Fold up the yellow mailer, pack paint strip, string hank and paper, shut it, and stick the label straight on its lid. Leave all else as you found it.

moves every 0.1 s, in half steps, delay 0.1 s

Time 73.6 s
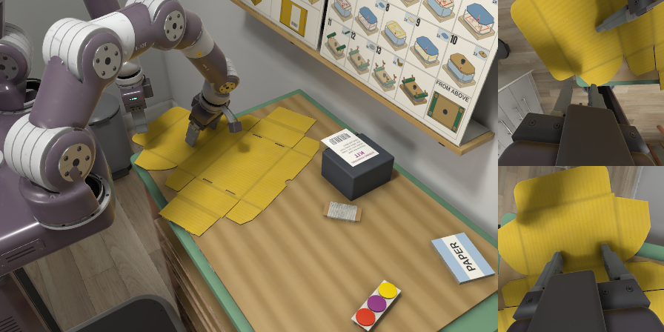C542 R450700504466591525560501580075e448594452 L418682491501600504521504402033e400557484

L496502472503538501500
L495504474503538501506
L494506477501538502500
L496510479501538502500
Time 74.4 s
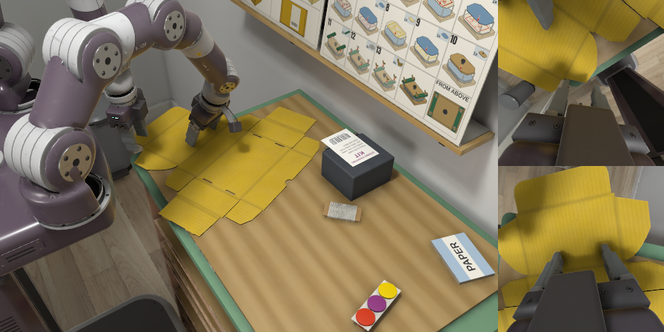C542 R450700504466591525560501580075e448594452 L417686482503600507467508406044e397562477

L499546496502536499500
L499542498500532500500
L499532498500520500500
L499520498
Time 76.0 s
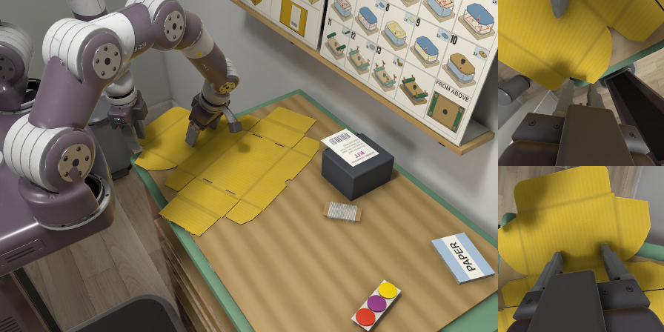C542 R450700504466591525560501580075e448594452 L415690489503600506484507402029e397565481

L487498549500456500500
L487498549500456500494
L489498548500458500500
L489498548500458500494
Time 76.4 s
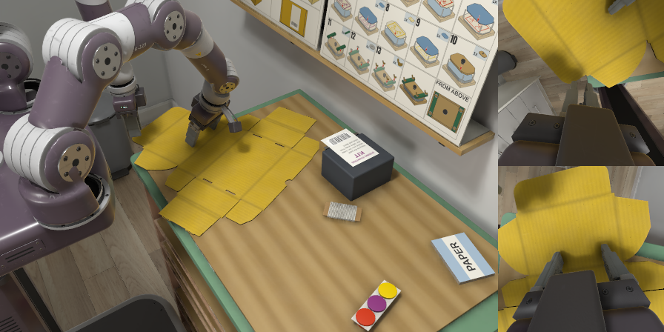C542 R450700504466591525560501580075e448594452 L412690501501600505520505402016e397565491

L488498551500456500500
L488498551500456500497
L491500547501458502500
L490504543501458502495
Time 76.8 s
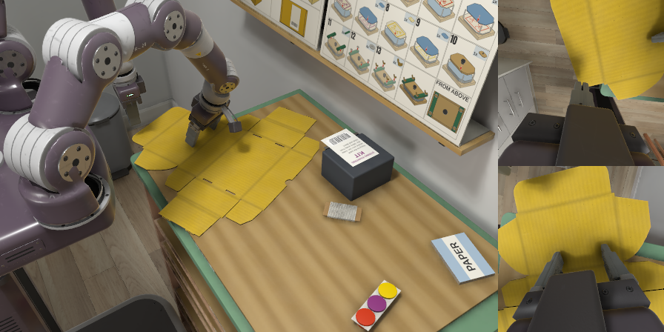C542 R450700504466591525560501580075e448594452 L409690511499600504547504412002e397565498

L492514534500456500500
L496524527499458498500
L497532514500462500500
L499536503500466500500
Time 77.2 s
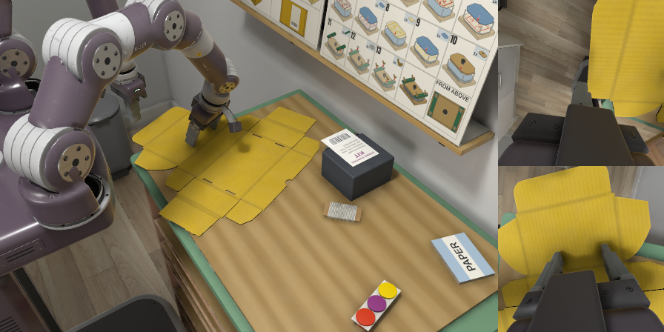C542 R450700504466591525560501580075e448594452 L408695518498600503572503431000e397569506

L502530499502480499500
L500520500
L499508498500500500500
hold
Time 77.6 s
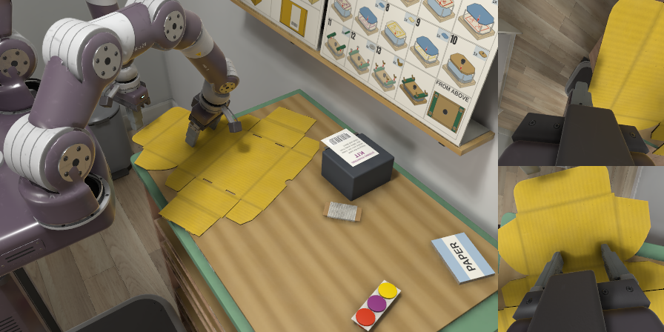C542 R450700504466591525560501580075e448594452 L408701518498600503580503440000e397575506

hold
L507500496
L513500491
L515498490
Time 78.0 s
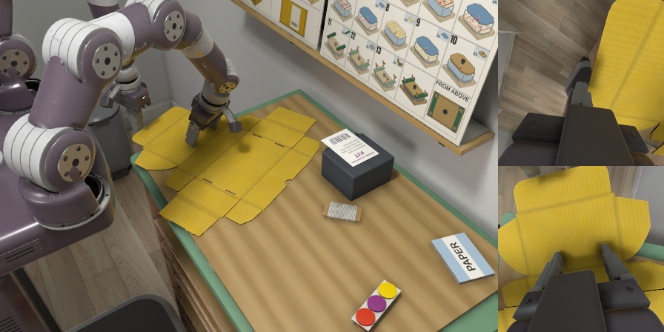C542 R450700504466591525560501580075e448594452 L409701518498600503580503440000e398576507

L514498488
hold
hold
L509500496
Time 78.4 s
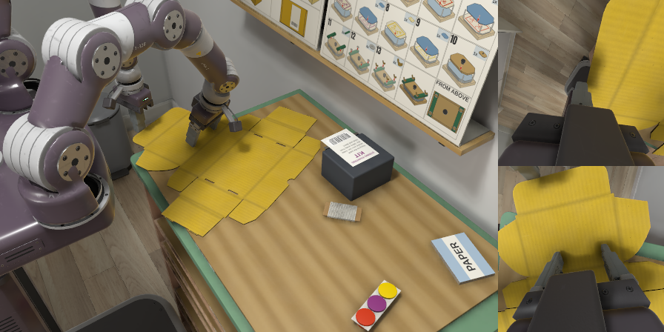C542 R451700504466591524559501580075e448594452 L410701516497600503580504440000e399576505

hold
L501500497
L502496496
L506492494
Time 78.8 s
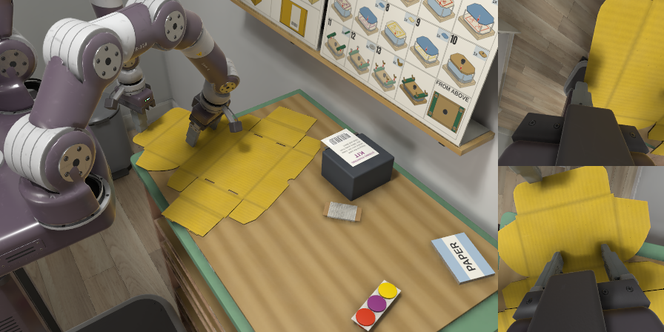C542 R451700504466591525559501580075e448594452 L411701516498600503580503440000e400576505

L506490494
L506490494
L504486495
L504480495
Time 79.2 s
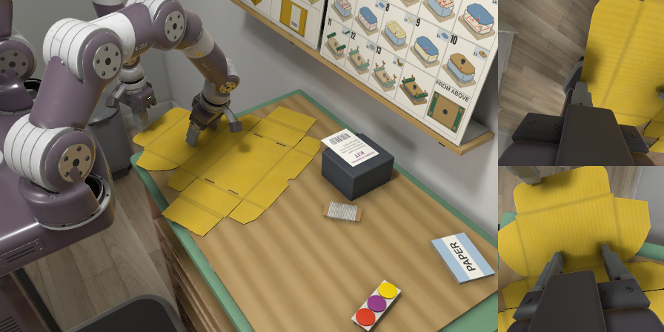C542 R451700504466591525559501580075e448594452 L413698515498600503580503440000e401573503

L507474493498500497500
L512468489494500492500
L519468485491500489500
L529470478489500488500
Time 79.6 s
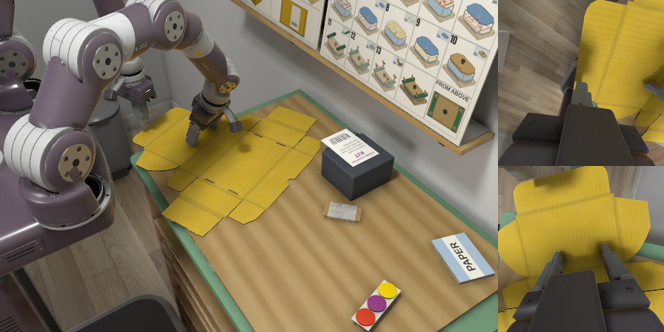C542 R451700504466591525559501580075e448594452 L415692513503600499580497440000e400567503

L539478469491500487500
L544490466494500492500
L545508467
L540522471
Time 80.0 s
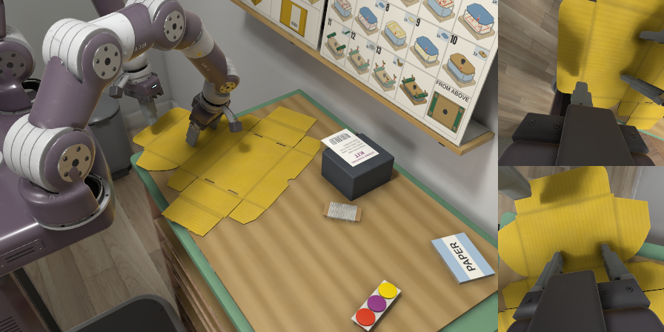C542 R451700504466591525559500580075e448594452 L423690507509599495580490440000e398567498

L530530477499500498500
L519534485
L509528492
L502520496
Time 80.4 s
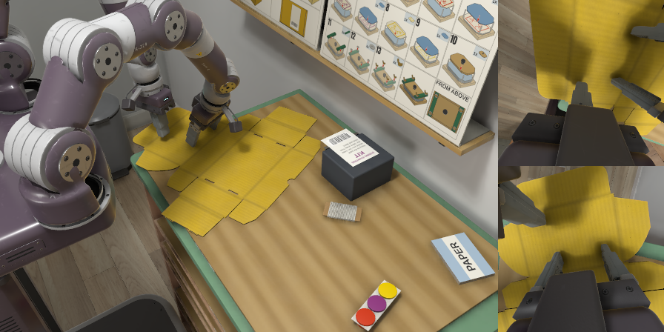C542 R451700504466591525559501580075e448594452 L429696502509599494579489440000e404573496

L501510497
hold
hold
hold
hold
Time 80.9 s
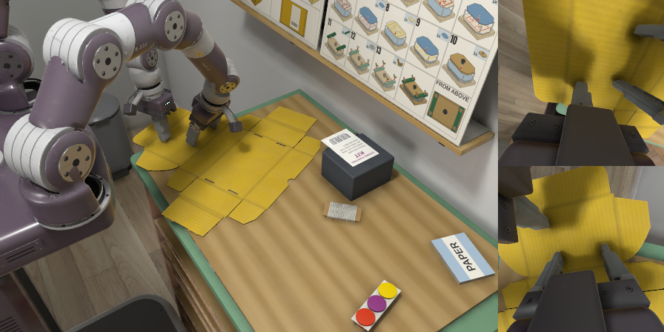C542 R451700504466591525559501580075e448594452 L430698502509599494579489440000e405575496

L498496501
L492474506501500502500
L480450513503500505500
L466430521507500510500
L458426523509502513510
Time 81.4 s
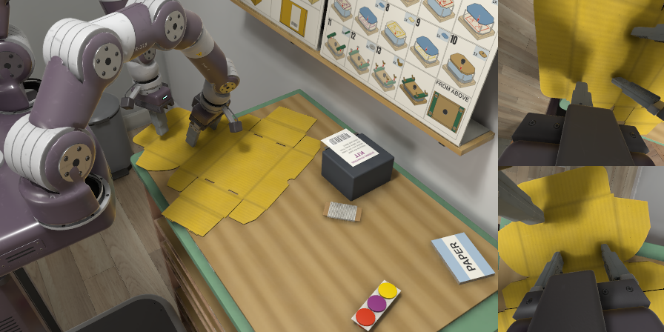C542 R451700504466591525559500580075e448594452 L428693504508600495580491440000e403570496

L465448509509514511508
L479476490506528506511
L487492477503536505500
L493498471502540503509
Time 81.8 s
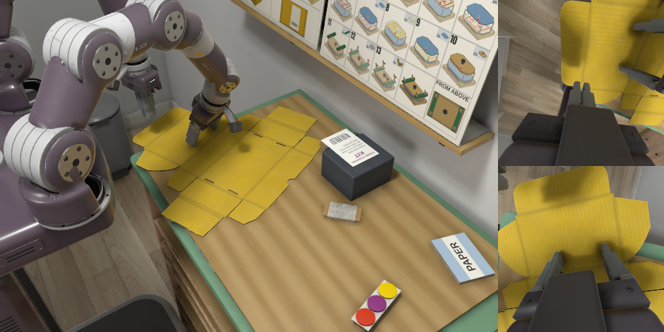C542 R451700504466591525559501580075e448594452 L421682505501600501571500429011e401558494

L493500468503540501500
L494500470503538501505
L493500468501536502500
L495500467501538502506
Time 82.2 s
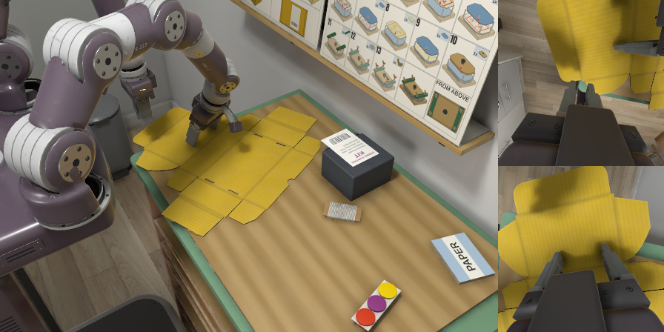C542 R451700504466591525559500580075e448594452 L420682498501600503547503412021e401558489

L495500467503538501500
L494500470502538499505
L494500470500538500500
L494502470501538502506
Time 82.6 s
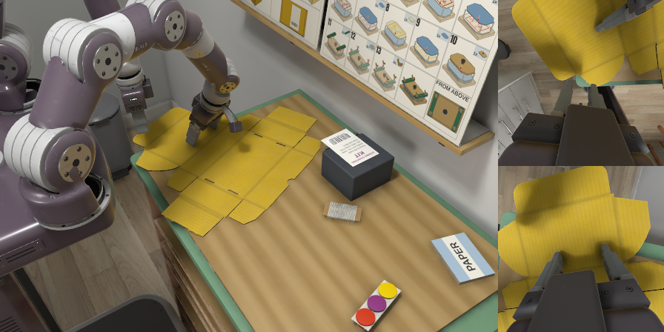C542 R451700504466591525559500580075e448594452 L419682491502600505520504402032e400557484

L494504473501538502500
L496504476501536502505
L496508479501536502500
L497510481502538499500
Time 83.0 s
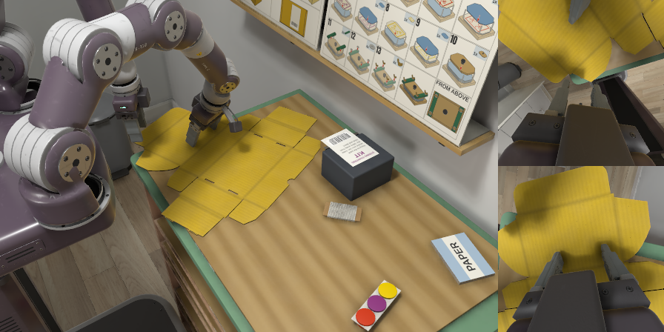C542 R451700504466591525559500580075e448594452 L418683486502600506491506401043e399558479

L496518479502538499500
L496526479502538499500
L497536485502538499500
L498544494502536499500
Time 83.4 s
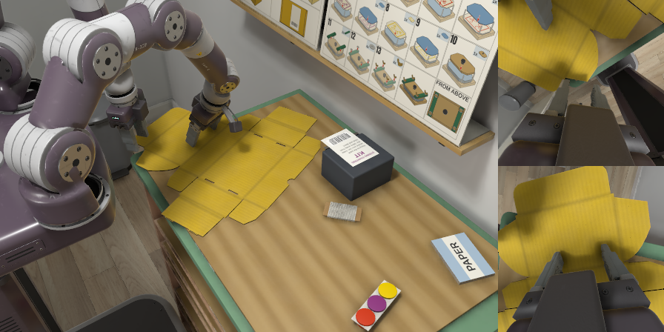C542 R451700504466591525559500580075e448594452 L417687482504600507466508406043e398562477

L498546497502534499500
L499542498502532499500
L499532498500520500500
L500520500
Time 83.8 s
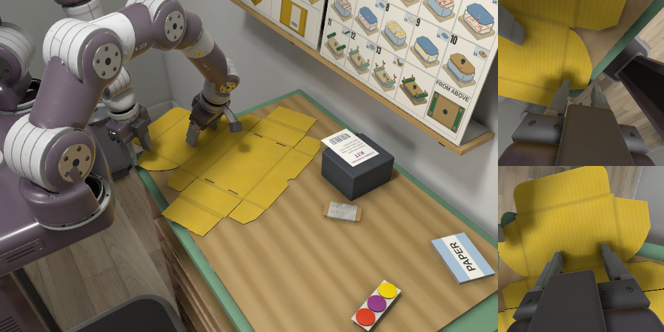C542 R451700504466591525559500580075e448594452 L417697481506600507443509419043e397572476

L500508500
hold
hold
hold
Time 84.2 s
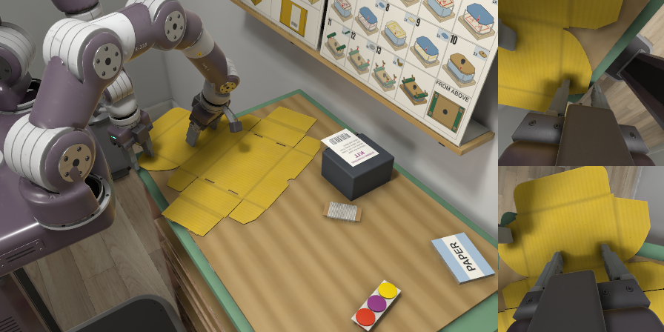C542 R451700504466591525559500580075e448594452 L417699481506600507440509420043e397575476

L497478499500484500500
L498458501500468500500
L497458509500460500500
L494466521498458501492
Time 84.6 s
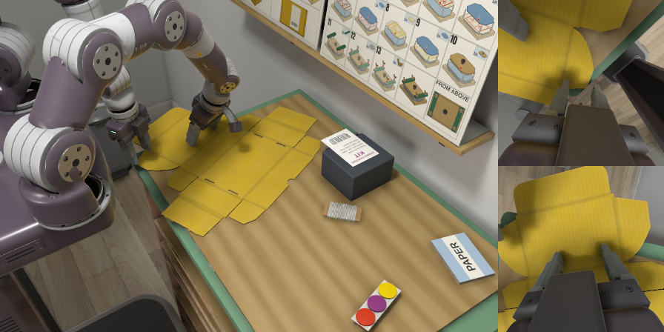C542 R451700504466591525559500580075e448594452 L417694481505600507453509412043e397570476

L492480532498456501500
L489492541498456501493
L488496547500456500500
L486498548500456500494
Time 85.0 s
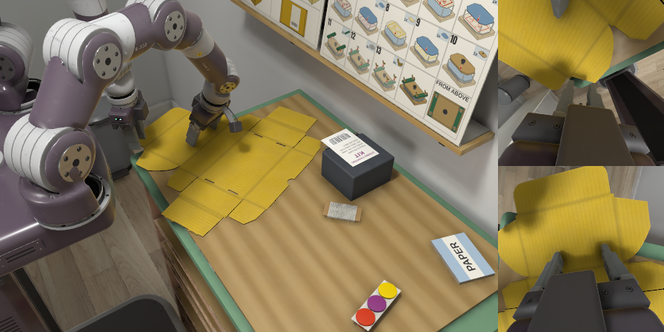C542 R451700504466591525559500580075e448594452 L415690489502600507484507401028e397566481

L488498547500458500500
L488498547500458500493
L489498548500456500500
L489498548500456500495
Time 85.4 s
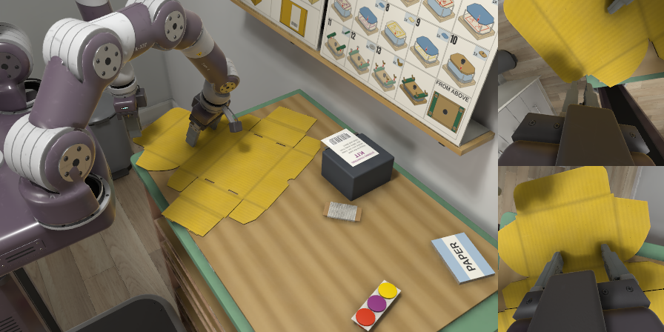C542 R451700504466591525559500580075e448594452 L412690501500600506521506402015e397565491

L487498549500458500500
L487498549500458500496
L490500546500456500500
L491504540500456500495
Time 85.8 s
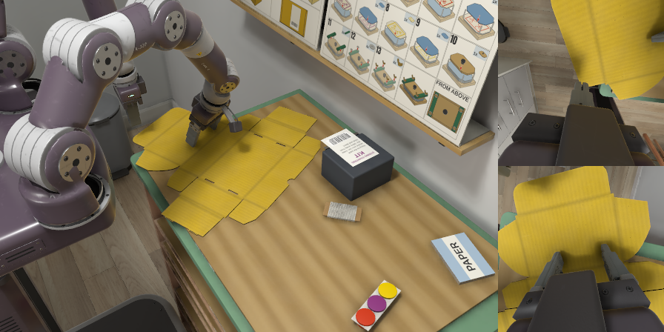C542 R451700504466591525559500580075e448594452 L410690510499600505547505412002e397565498

L492512534500456500500
Re498506501 L495522525500458500500e507522529
L496534512500462500500
L499538503502466499500
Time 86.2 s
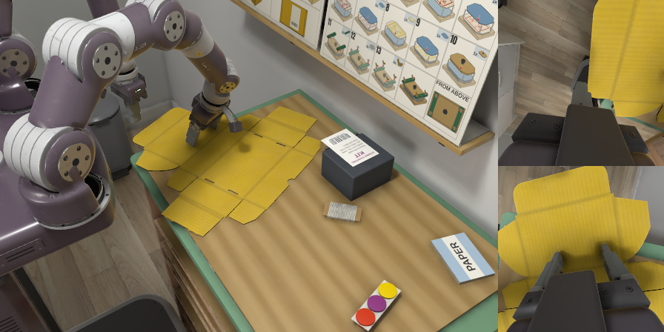C542 R451700504466591525559500580075e448594452 L408695517498600503573504432000e398568505

L499530498502480499500
L499518498
L500508500
L500502500
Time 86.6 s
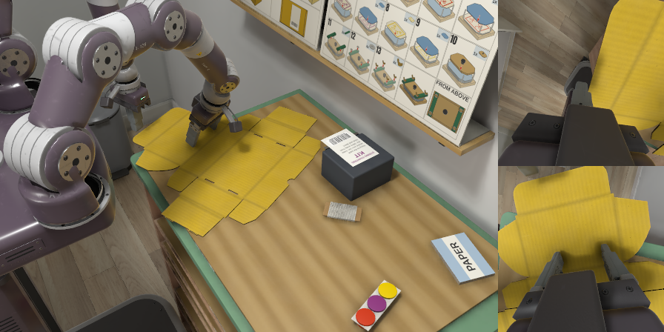C542 R451700504466591525559501580075e448594452 L408701517498600503581504442000e398575506

hold
hold
L506498494
L512498489
L516500487
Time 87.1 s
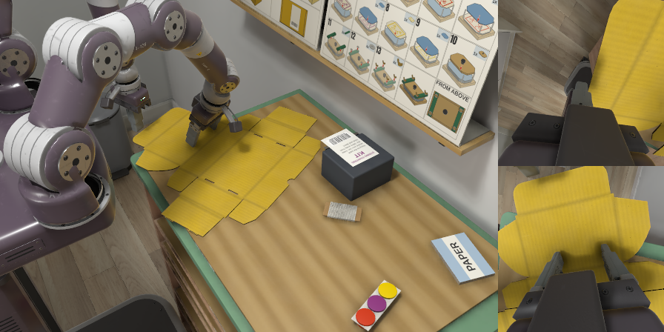C542 R451700504466591525559501580075e448594452 L408701517498600503581504441000e398576506

L514500488
L507500493
hold
hold
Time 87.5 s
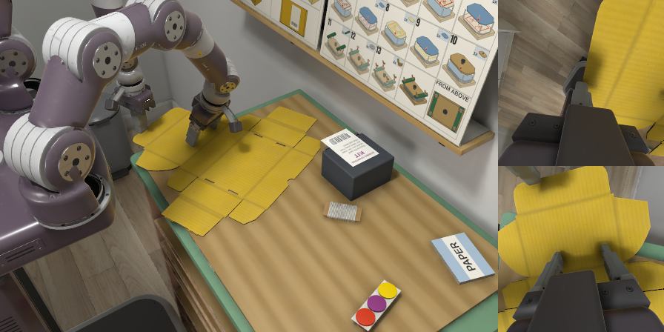C542 R451700504466591525559500580075e448594452 L411701515498600503581504441000e400576504

L502496496
L506494494
L510492493
L510490493
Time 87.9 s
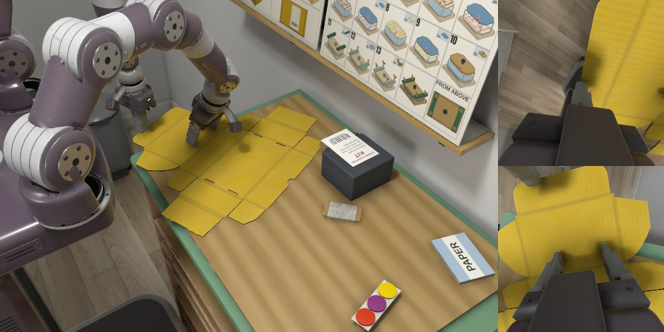C542 R451700504466591525559500580075e448594452 L412700514498600503581504441000e401575504

L506488494
L504484495499500498500
L507476493498500497500
L509472492497500495500
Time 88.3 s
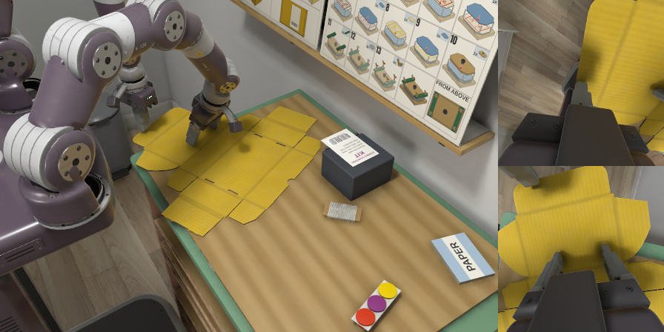C542 R451700504466591525559500580075e448594452 L414697513499600503581503441000e402573503

L512472489494500492500e493476497
L517474486491500489500
Re504498509 L526474478489500488500
L539478472492500488500
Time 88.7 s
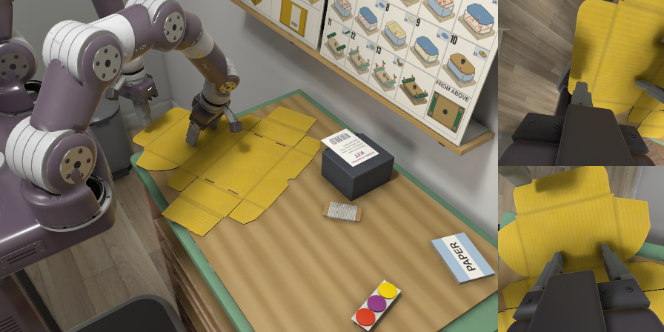C542 R451700504466591525559501580075e447595451 L417691511505600498581494441000e399568501

L545492467496500493500
L547510466
L539526469
L527534479
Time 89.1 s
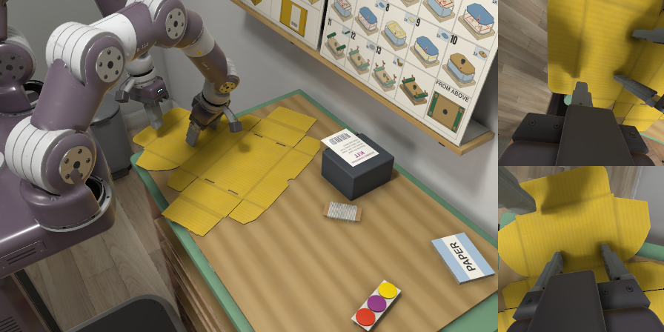C542 R451700504466591525559500580075e448594453 L427691504509599495580490442000e400568496

L516534487
L508526494
L502514496
L501506497
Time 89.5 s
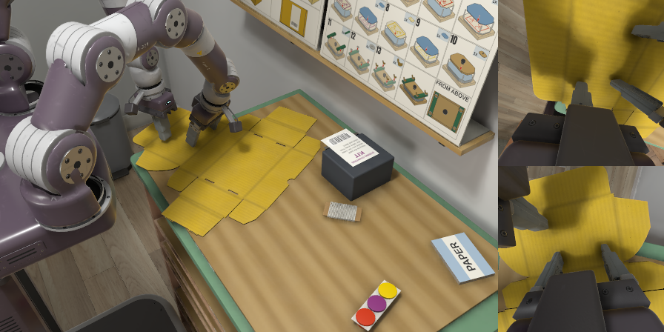C542 R451700504466591525559501580075e448594453 L430698502509599495580490442000e405574495

hold
hold
hold
hold
L495488503
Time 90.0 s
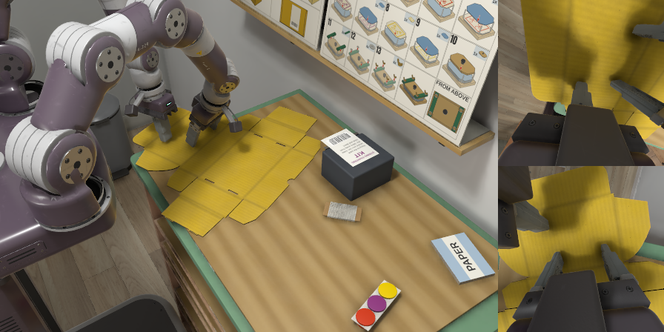C542 R451700504466591525559500580075e448594453 L430698501509599495581489442000e405575495

L487464509502500503500
L474442515504500507500
L461426524508500512500
L457432519509506513510
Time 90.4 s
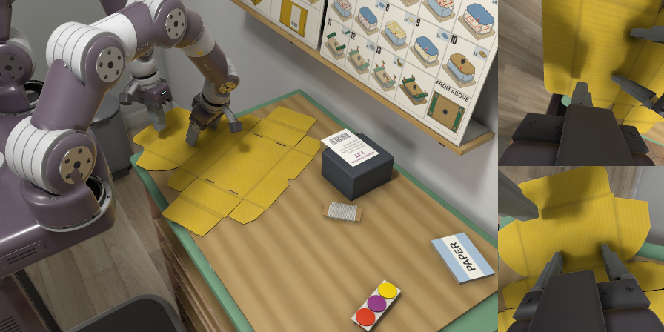C542 R451700504466591525559500580075e448594453 L426689504506600497581493441000e404568496

L471460500507520510508
L484484484505532504500
L491494472504538502504
L494498470503538501510
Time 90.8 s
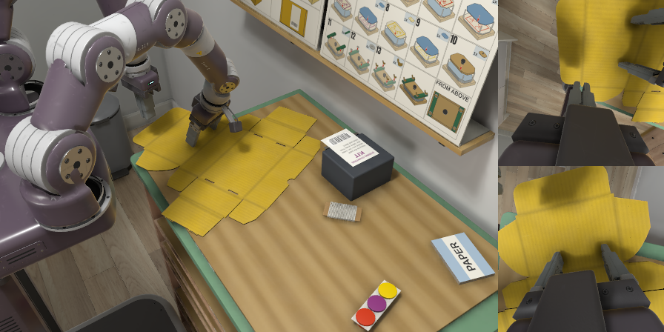C542 R451700504466591525559501580075e448594453 L421682504501600502570500428006e401558494

L494500470501538502500
L493500468501538502505
L495500467501538502500
L495500467503538501506
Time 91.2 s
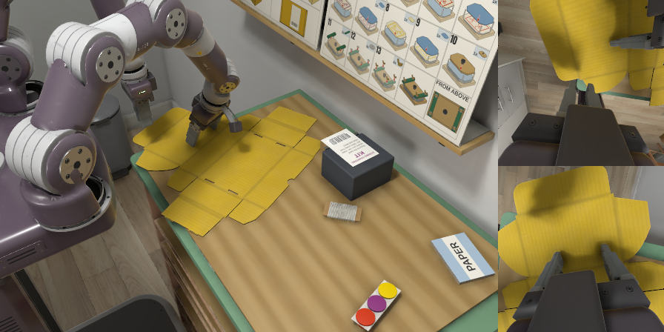C542 R451700504466591525559501580075e448594453 L420682497501600503546502411021e401558489

L496500469503538501500
L494500470501538502505
L494502470501538502500
L496502472502538499506
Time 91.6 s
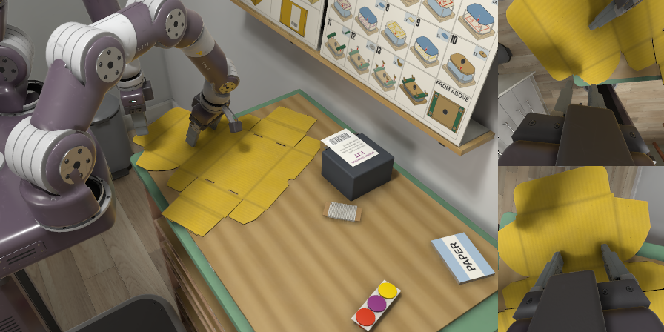C542 R451700504466591525559501580075e448594453 L419682490501600505518505402032e400557484

L497504473502538499500
L495506474501536502505
L496508479501536502500
L497512481501538502500
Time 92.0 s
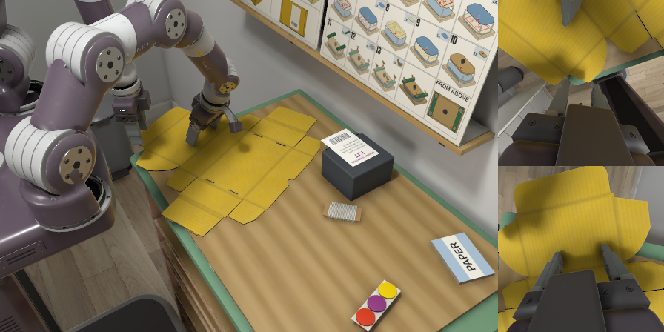C542 R451700504466591525559500580075e448594453 L419683484502600506490506401043e399558479

L496520479503538501500
L497532481502538499500
L497542488502538499500
L498544494502536499500
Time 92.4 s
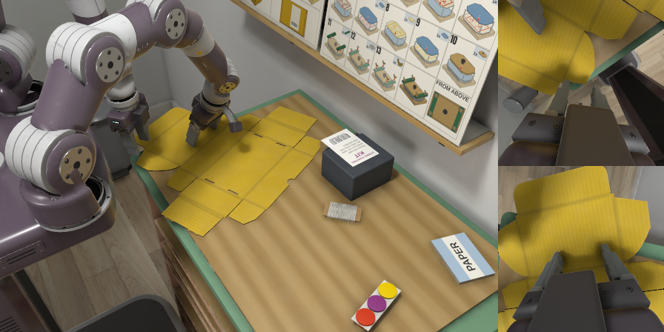C542 R451700504466591525559500580075e448594453 L418689480504600507462508408043e399563476

L499544498502534499500
L500538500500528500500
L500526500
L499514498
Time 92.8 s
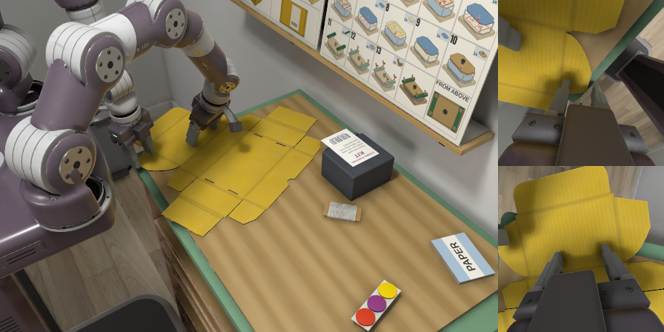C542 R451700504466591525559500580075e448594453 L418698480505600507442509419043e398573476

L499506498
L500500500501500497500
hold
hold
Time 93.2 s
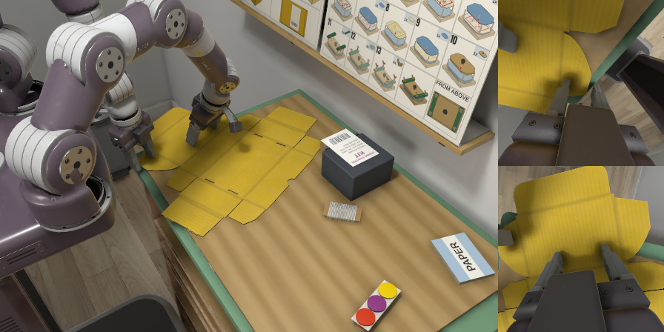C542 R451700504466591525559500580075e448594453 L418699480506600507442510419043e398575476

hold
L499478498500484500500
L498458501498468501500
L497456509498460501500
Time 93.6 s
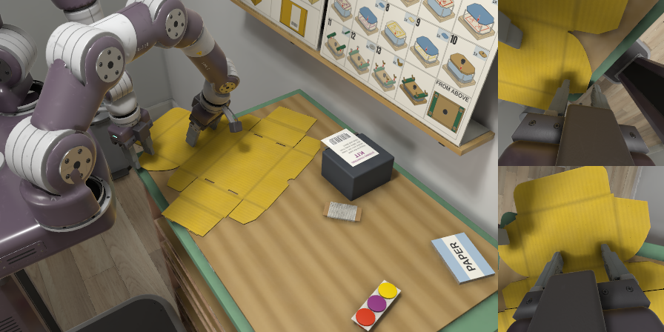C542 R451700504466591525559500580075e448594453 L418696480506600507448509415043e397573475

L494466521498458501492
L491480533498458501500
L487492542498458501486
L488496547500456500500
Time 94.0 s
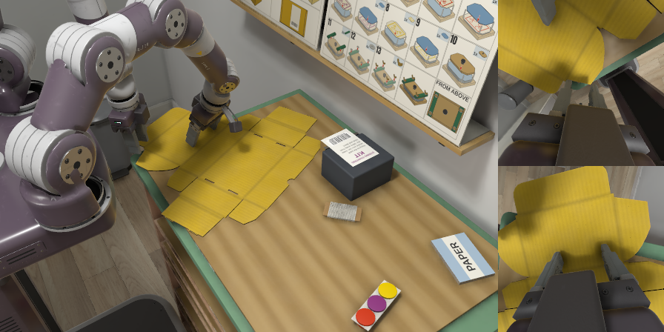C542 R451700504466591525559500580075e448594453 L416690487503600507481507402028e398565481

L486498548500456500494
L486498548500458500500
L487498549500458500493
L486498551500458500500
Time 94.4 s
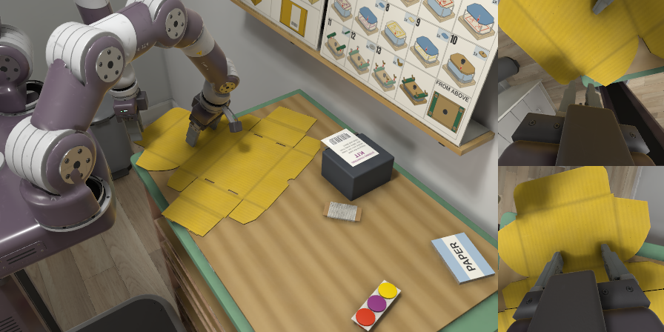C542 R451700504466591525559500580075e448594453 L414690497501600506509506401015e398565486

L487498549500458500494
L486498548500456500500
L486498548500456500500
L488500547500458500500
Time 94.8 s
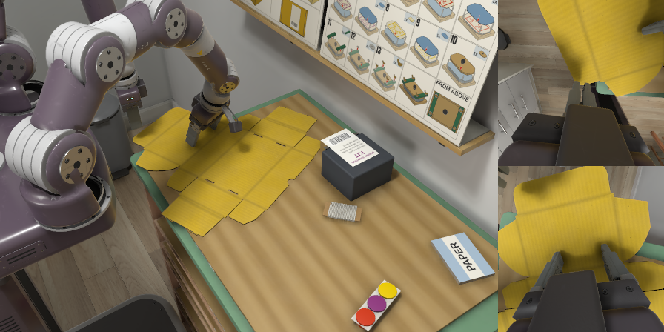C542 R451700504466591525559500580075e448594453 L411690508500600505541505409008e397565495

L488504544500458500492
L490512536500458500500
L493524526500458500500
L497534514500460500500
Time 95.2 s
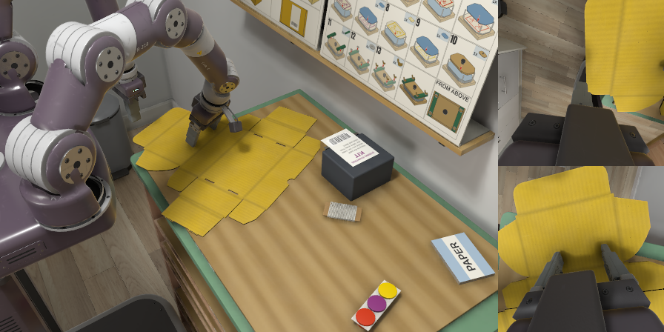C542 R451700504466591525559500580075e448593452 L408693516498600503567504426000e397567504

L499538503500466500500
L499530498502480499500
L499518498
L499508498
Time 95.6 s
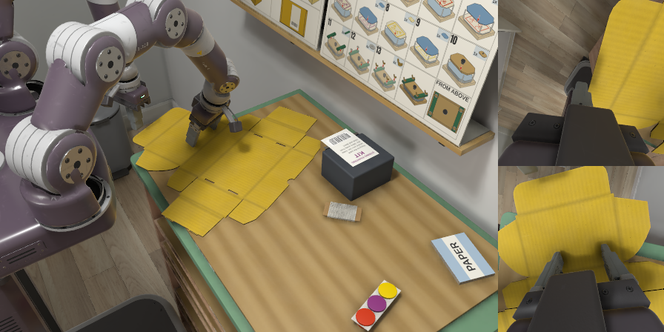C542 R451700504466591525559500580075e448594453 L408700518498600503581503442000e398575506

hold
hold
hold
L506498494
L512498489
